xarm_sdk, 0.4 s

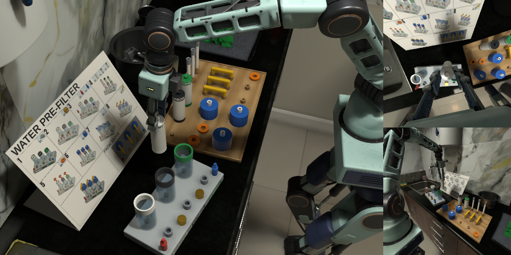R 584 165 266, 9 -3 -99, -17 -98 2, 38. Base. Camera 370 883 1082, 11 -65 -75, -98 -17 0
arm.set_servo_cartesian([583.7, 164.7, 265.6, 179.0, -5.7, -9.9])
arm.set_gripper_position(235)
base.move(0.0, 0.0, 0.0)

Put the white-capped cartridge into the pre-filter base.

arm.set_servo_cartesian([582.8, 282.8, 298.9, 179.1, -5.8, -17.5])
arm.set_gripper_position(189)
